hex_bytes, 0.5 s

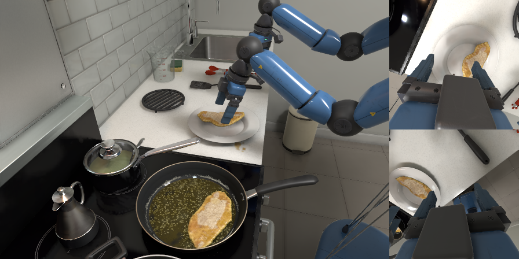R 230 417 1053, -13 99 5, 74 6 67, 94. L 84 474 783, -30 95 8, -11 -12 99, 94. Camera 585, -1 58 82, 100 2 0

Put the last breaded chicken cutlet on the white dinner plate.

80180180080080080000081127F6E17788D3508000
